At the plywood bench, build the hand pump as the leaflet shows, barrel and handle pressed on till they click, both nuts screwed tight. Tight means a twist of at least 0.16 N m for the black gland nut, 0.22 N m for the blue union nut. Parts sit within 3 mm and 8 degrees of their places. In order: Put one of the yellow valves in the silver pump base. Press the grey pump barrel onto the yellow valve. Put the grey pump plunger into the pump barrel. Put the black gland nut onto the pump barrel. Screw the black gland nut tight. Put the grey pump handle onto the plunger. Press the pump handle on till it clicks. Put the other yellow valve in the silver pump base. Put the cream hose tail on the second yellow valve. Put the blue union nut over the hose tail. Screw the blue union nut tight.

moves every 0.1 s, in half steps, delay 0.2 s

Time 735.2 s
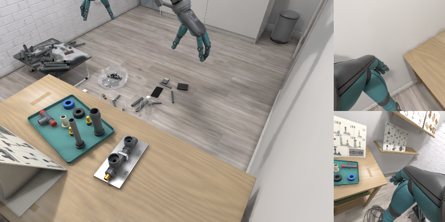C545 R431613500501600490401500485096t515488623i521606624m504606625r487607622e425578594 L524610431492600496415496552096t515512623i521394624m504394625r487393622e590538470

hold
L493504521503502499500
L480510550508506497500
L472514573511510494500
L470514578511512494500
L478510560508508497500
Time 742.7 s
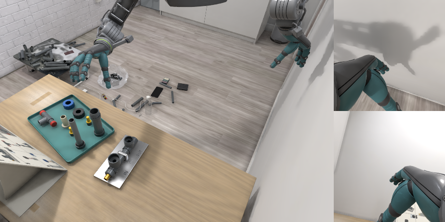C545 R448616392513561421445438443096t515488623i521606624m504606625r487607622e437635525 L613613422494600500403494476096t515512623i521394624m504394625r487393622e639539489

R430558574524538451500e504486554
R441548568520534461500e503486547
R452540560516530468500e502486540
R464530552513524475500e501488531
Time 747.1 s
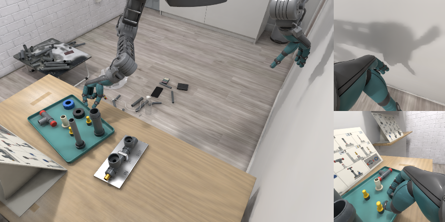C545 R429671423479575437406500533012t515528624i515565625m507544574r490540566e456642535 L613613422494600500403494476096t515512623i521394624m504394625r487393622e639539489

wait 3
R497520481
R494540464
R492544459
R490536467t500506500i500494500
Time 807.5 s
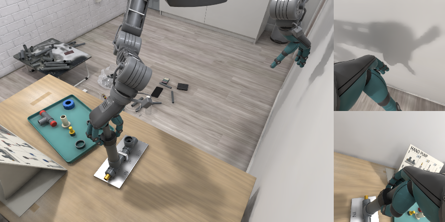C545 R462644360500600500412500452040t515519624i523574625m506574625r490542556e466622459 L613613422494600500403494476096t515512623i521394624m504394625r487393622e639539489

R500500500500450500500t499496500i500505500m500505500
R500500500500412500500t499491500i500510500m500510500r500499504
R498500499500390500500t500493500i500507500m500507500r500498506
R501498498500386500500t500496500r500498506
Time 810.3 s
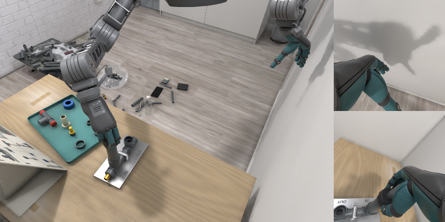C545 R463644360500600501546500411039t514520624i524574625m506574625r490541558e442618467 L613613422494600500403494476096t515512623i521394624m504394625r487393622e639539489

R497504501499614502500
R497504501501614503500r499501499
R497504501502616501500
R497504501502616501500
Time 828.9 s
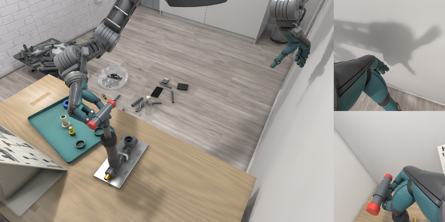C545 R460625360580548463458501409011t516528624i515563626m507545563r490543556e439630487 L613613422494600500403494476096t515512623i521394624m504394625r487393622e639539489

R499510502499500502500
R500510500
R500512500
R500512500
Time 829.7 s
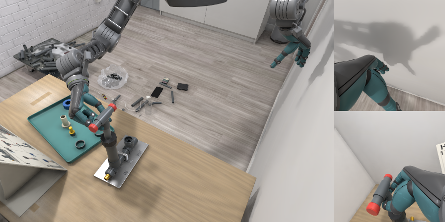C545 R460629361578550463458499409011t516528624i515563626m507545563r490543556e439631488 L613613422494600500403494476096t515512623i521394624m504394625r487393622e639539489

R500512500
R500512500
R500510500
Rt501530488
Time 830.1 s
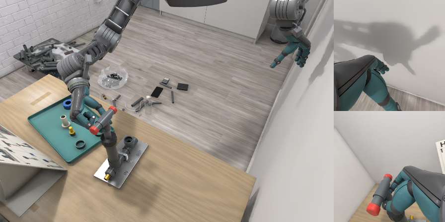C545 R460632361579549463458499409011t516528624i515563626m507545563r490543556e440631489 L613613422494600500403494476096t515512623i521394624m504394625r487393622e639539489

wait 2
R499500502500500500500
hold
R502502501
hold
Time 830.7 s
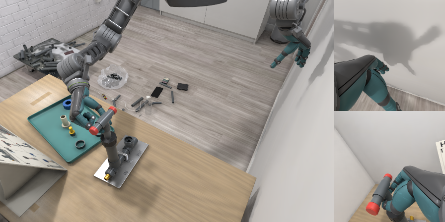C545 R460632361579549462458498409011t516528624i515563626m507545563r490543556e440632489 L613613422494600500403494476096t515512623i521394624m504394625r487393622e639539489

R500500500
hold
hold
hold
hold
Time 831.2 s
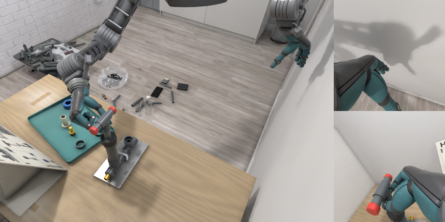C545 R460632361579549462458499409011t516528624i515563626m507545563r490543556e440632489 L613613422494600500403494476096t515512623i521394624m504394625r487393622e639539489

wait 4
Rt500520493i504479492
Rt500505499i501495499
Rt500499500i500501500
Rt500497500i499504500
Rt500494500i500507500m500500501r500500501
Rt500490500i500511499m500499505r500499505
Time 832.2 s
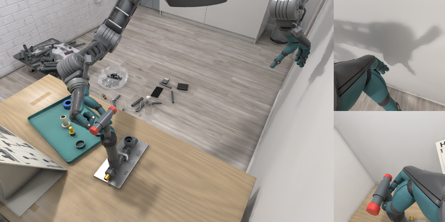C545 R460632361579549462458499409014t516526624i515565626m507545563r490543556e440632489 L613613422494600500403494476096t515512623i521394624m504394625r487393622e639539489

Rt499494500i500507499m500499506
Rt499498500m500500506r500499505
R497498503m500500506r500499505
R485494509502500501500m500499505r500499505
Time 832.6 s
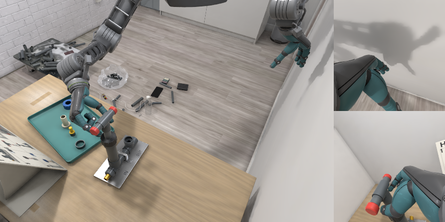C545 R460632361579549462458498409026t515518624i515574625m506544568r490542560e440632489 L613613422494600500403494476096t515512623i521394624m504394625r487393622e639539489

R471488516
R461480518m500500502
R461476520
R467480516
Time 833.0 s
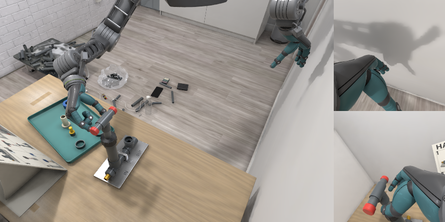C545 R456630363578550463457499409025t515519624i515574625m506543573r490541565e438631490 L613613422494600500403494476096t515512623i521394624m504394625r487393622e639539489

R475486511
R487492505
hold
hold
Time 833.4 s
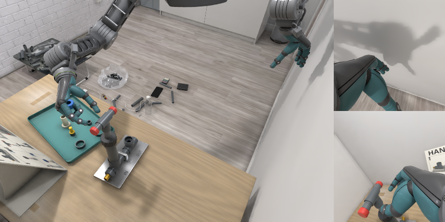C545 R449626366578550463458499409025t515519624i515574625m506544574r490541566e435629492 L613613422494600500403494476096t515512623i521394624m504394625r487393622e639539489

hold
Rt500499500i500502501m500500501
Rt500491501i502511502m499502515
Rt500479501i504522501m498519539
Rt500473499i506523499m499543547
Rt500478498i506519498m501553533
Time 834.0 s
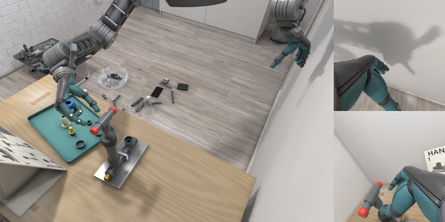C545 R449626366578550463458499409034t515514625i516582627m506544584r490541566e435629492 L613613422494600500403494476096t515512623i521394624m504394625r487393622e639539489

Ri505511498m502542513
Rt500495499m501524501
hold
Rt500501501i500498501m500500499
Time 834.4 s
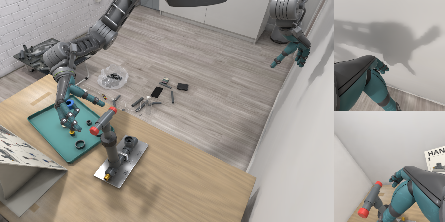C545 R449626366578550463458499409096t515489623i523606624m506599626r490541566e435629492 L613613422494600500403494476096t515512623i521394624m504394625r487393622e639539489

R502486501498498505500t500512501i500488501m500489499
R503466503494494513500t500512501
R505454502490488522500t500513501i500488500m500488500
R506454501488484527500i500489499m500487500
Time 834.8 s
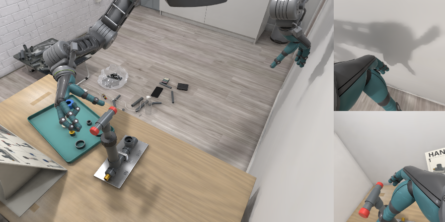C545 R449624366577551463459497409089t515493624i524597626m506598625r490541566e435629492 L613613423494600500403494476096t515512623i521394624m504394625r487393622e639539489

R509460500488480532500t500505499i500488500m500488501
R509468500488480532500t500510499i500488500m500489500
R510472498488480532500t500511500i500495500m500495500
R512474499489478530500t500506500i500499500m500499500
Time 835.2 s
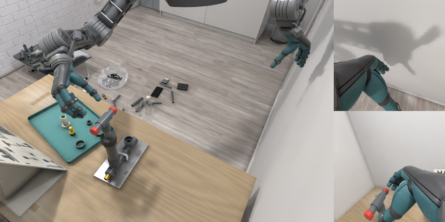C545 R451616367570564467472482406063t515505625i524583625m506583625r490541566e430624490 L613613422494600500403494476096t515512623i521394624m504394625r487393622e639539489

R512478497490476528500t501509500i500494500m500493499r500500499
R512480497491476529500t500503500i500498500m500498500r500499500
R513482495491474529500t501512498i500493499m500493498r500500499
R516484494491474529500t500499500i500502500m500502500r500500501
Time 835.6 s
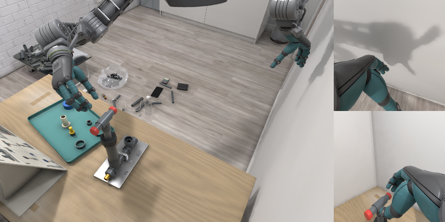C545 R453611366559576472493470405045t515516625i524576625m506576625r490541565e427619486 L613613422494600500403494476096t515512623i521394624m504394625r487393622e639539489

R516488494494474528500
R517490492495472526500
R517494492495472526500i500501500
R517498492495472526500
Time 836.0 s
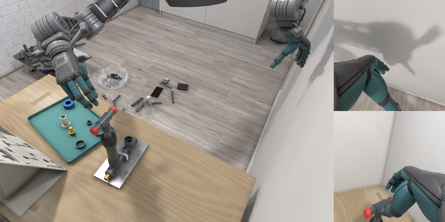C545 R455609365547586478518467407044t515517624i524577625m506577625r490541566e424612481 L613613422494600500403494476096t515512623i521394624m504394625r487393622e639539489

R517500492498470525500
R515504491498470523500
R512504492498468523500
R512506492500468524500
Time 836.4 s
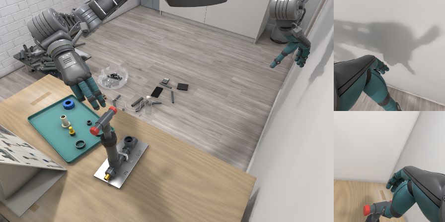C545 R459609364534593485544470415046t515516624i524577625m506577625r490541566e424606474 L613613423494600500403494476096t515512623i521394624m504394625r487393622e639539489

R512506492501468522500
R510508491501468522500
R508510492504468521500
R507510494504468521500
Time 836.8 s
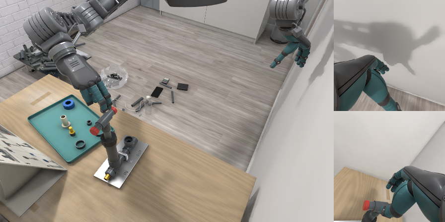C545 R460610362521597491566479428046t515516624i524577625m506577625r490541566e428601466 L613613422494600500403494476096t515512623i521394624m504394625r487393622e639539489

R505510493504468519500
R505510493505470518500
R504506495506474516500
R502506496505480513500
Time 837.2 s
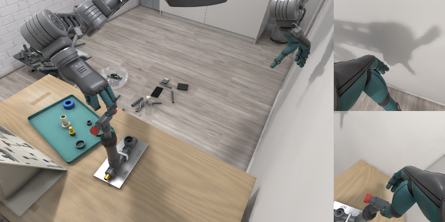C545 R461613361507600497584492446046t515516624i524577625m506577625r490541566e434596458 L613613422494600500403494476096t515512623i521394624m504394625r487393622e639539489

R501504498504488506500
hold
hold
R499522497499500502500
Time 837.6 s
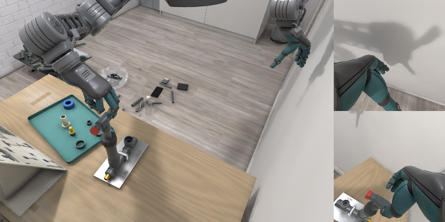C545 R461614361501600501590500457046t515516624i524577625m506577625r490541566e439592453 L613613422494600500403494476096t515512623i521394624m504394625r487393622e639539489

R499542497
R501550498
R500540500
R500524500
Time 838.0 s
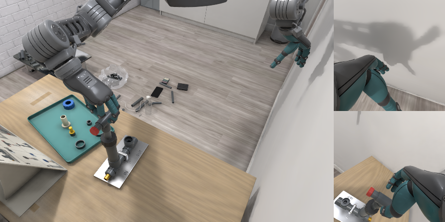C545 R461619360500600500590500457046t515516624i524577625m506577625r490541566e439593453 L613613422494600500403494476096t515512623i521394624m504394625r487393622e639539489

hold
hold
Rt500506500i500494500m500495500
Rt500512500i500488500m500489500
Rt500512500i500488500m500489500
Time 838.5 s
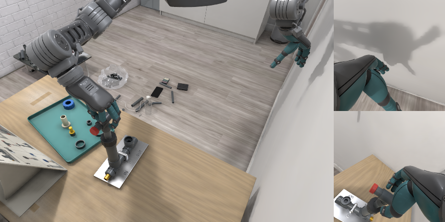C545 R461624360500600500590500457046t515516624i524577625m506577625r490541566e439595454 L613613422494600500403494476096t515512623i521394624m504394625r487393622e639539489

Rt500511500i500488500m500489500
Rt500504499i500498500m500499500
Rt501516494i499493497m500494497r500500498
Rt503531487i498486494m499488494r500500497
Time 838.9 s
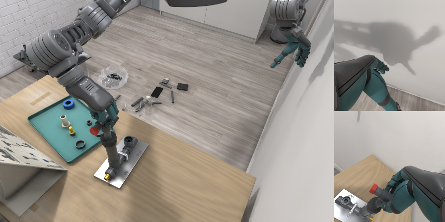C545 R461623360500600500590500457023t515528625i524565626m506566625r490541566e439595454 L613613422494600500403494476096t515512623i521394624m504394625r487393622e639539489

Rt505536483i497481493m499483492
R501500498i497481493r500500497
R503500499t505535484i497479493m500482492r500500497
R507500499i497479492
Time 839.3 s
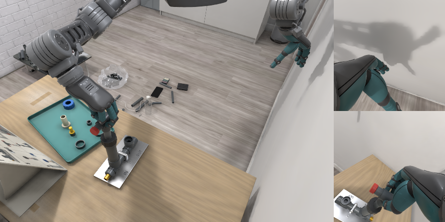C545 R461623360500600500590500457019t515531623i524565625m506565624r490541563e439595454 L613613422494600500403494476096t515512623i521394624m504394625r487393622e639539489

R508506501t504535484r500501497
R505512502
R501516503
R500520504t505536483r500501497
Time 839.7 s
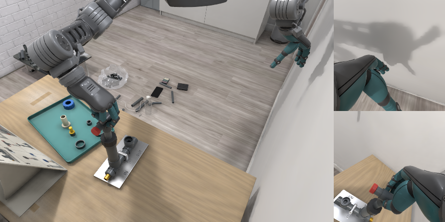C545 R462624360500600500590500457019t515531624i523564625m507565624r490541560e439596454 L613613422494600500403494476096t515512623i521394624m504394625r487393622e639539489

R501524507
R503528508
R503532508
R502536510
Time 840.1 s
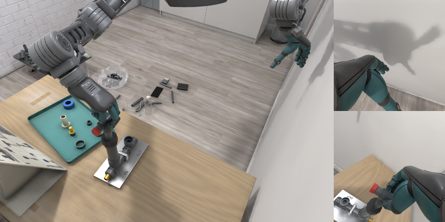C545 R462624360500600499590499457019t515531624i523564625m507564624r490542557e439597455 L613613422494600500403494476096t515512623i521394624m504394625r487393622e639539489

R500536509i498481493r500501499
R500532509
R501524507
R500514504
